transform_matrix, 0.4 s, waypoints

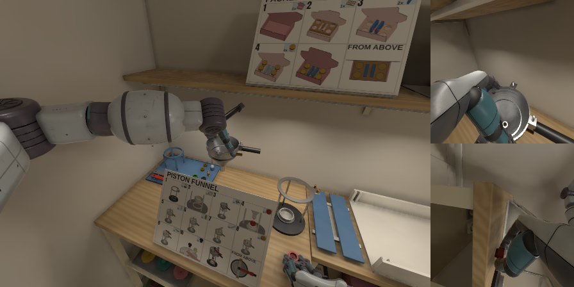R 468 -242 20, 88 7 -46, -6 100 5, 16, tips 22 33 153, 23 82 155, 9 56 78. L 750 42 315, 24 -35 -91, -81 -59 2, 119, tips 21 17 150, 30 -137 148, 5 -135 153. Base. Camera 139 9 696, 85 9 -52, 10 -99 0
right matrix: -0.466 -0.057 0.883 0.468 0.017 0.997 0.074 -0.242 -0.884 0.049 -0.464 0.020; gripper: 0.016; thumb: 0.022 0.033 0.153; index: 0.023 0.082 0.155; middle: 0.009 0.056 0.078
left matrix: 0.535 -0.811 0.237 0.750 -0.731 -0.585 -0.352 0.042 0.424 0.015 -0.905 0.315; gripper: 0.119; thumb: 0.021 0.017 0.150; index: 0.030 -0.137 0.148; middle: 0.005 -0.135 0.153
base: 0.000 0.000 0.000

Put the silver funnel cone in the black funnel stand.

right matrix: -0.466 -0.057 0.883 0.468 0.017 0.997 0.074 -0.243 -0.885 0.050 -0.464 0.020; gripper: 0.001; thumb: 0.024 0.049 0.149; index: 0.025 0.066 0.151
left matrix: 0.527 -0.817 0.235 0.716 -0.736 -0.577 -0.356 -0.018 0.426 0.015 -0.905 0.326; gripper: 0.117; thumb: 0.020 -0.011 0.154; index: 0.028 -0.113 0.154; middle: 0.007 -0.111 0.156
